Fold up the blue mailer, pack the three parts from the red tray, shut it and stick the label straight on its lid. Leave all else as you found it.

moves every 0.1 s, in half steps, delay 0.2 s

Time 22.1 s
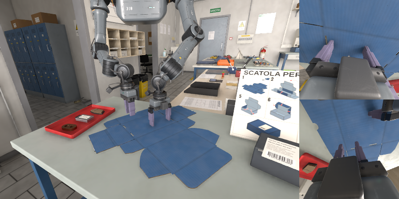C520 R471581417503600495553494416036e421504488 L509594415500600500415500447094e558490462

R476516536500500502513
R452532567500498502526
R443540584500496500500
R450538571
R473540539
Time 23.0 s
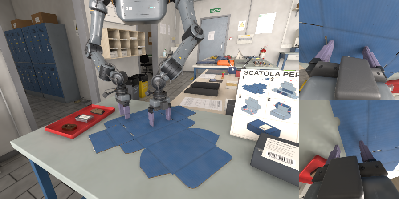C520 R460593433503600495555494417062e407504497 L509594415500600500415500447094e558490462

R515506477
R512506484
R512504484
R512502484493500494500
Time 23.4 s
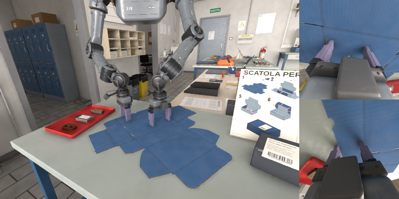C520 R462594431502600497555496417063e411504494 L509594415500600500415500447094e558490462

R511498488491500494500
R509496488486500491500
R509492488481500485500
R508488490477500485500
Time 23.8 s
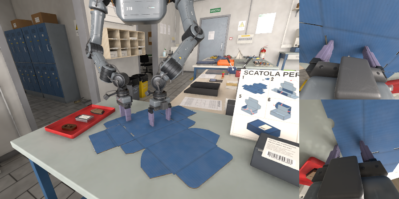C520 R462594430503600495555495417064e410504494 L509594415500600500415500447094e559490462

R508486490477500485500
R508482490477500483500
R508480492477502483500
R510480494479502485500
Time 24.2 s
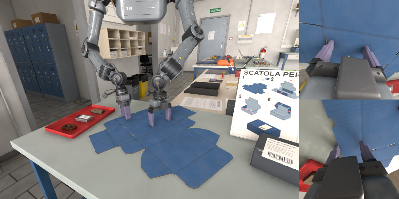C520 R462592430510598483555480419064e401503498 L509594415500600500415500447094e559490462

R509482498484500488500
R505482497491500494500
R502482500
R503478495504500501500
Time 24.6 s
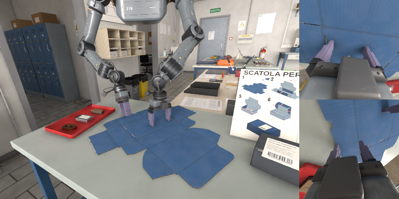C520 R463588428520593470552464422062e393500502 L509594415500600500415500447094e558490462

R504476491507500506500e520508494
R512476484514500509500
R516480481522500513494
R516480473523500515500
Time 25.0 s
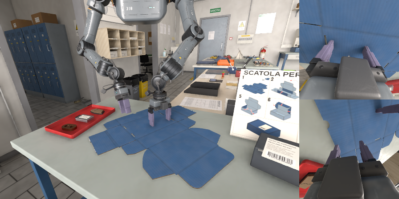C520 R464583426519594471552465422062e394501502 L509594415500600500415500447094e558490462

R516484473523500515482
R521490472521500515500
R523496470518500512478
R526502465510500508500
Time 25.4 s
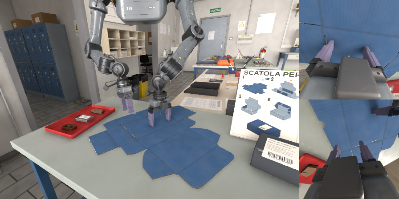C520 R468579421509599487554484418062e411505494 L509594415500600500415500447094e558490462

R527508461
R527522461502500500500
R524536464
R518546473
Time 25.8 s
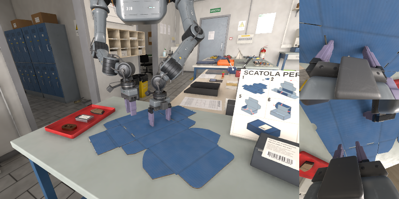C520 R474579412503600495555494417040e423503482 L509594415500600500415500447094e558490462

R509550486
R503534497
R499510504
R493476515
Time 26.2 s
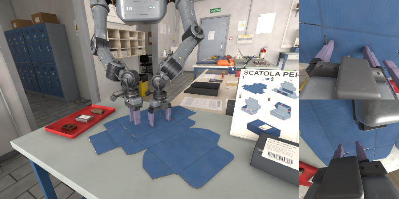C520 R478589406503600496555495417040e428498472 L509594415500600500415500447094e558490462

R484452527500500500496
R468458550500502500500
R456478568500506500500
R468492552
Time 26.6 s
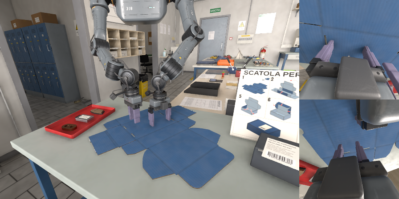C520 R477584408503600495555494417040e425500475 L509594415500600500415500447094e558490462

hold
hold
hold
hold
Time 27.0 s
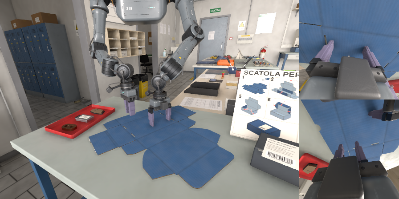C520 R471581417503600495553494415036e419504486 L509594415500600500415500447094e558490462

hold
R477518532500496500513
R454534561500494500526
R442540575502494500500
R451536563500494500500e447500546
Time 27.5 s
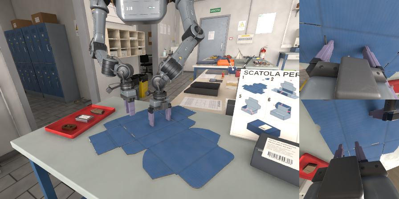C520 R470582419503600495554494416036e418504487 L509594415500600500415500447094e558490462

R474540533e471498518
R497540503
R510526484
R512510482
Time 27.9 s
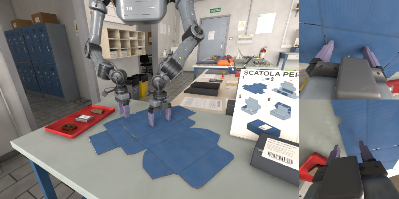C520 R460591432503600495557494418062e407504496 L509594415500600500415500447094e558490462

R515506481
R515506479
R511506486
R511504486
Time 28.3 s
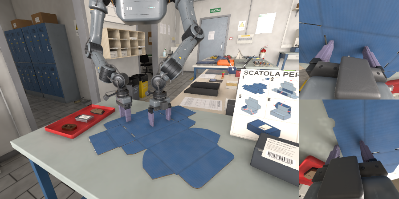C520 R462594429502600497557496418063e410504491 L509594415500600500415500447094e558490462

R511502486493500494500
R511498486490500492500
R508496490488500491500
R508492490482500488500
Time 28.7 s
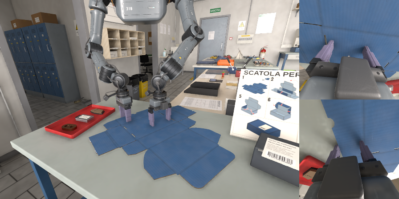C520 R462594428503600496557495418064e410504491 L509594415500600500415500447094e559490462

R508488492479500485500
R508486492477500483500
R500502502503500503500 L500500498500500500500
hold
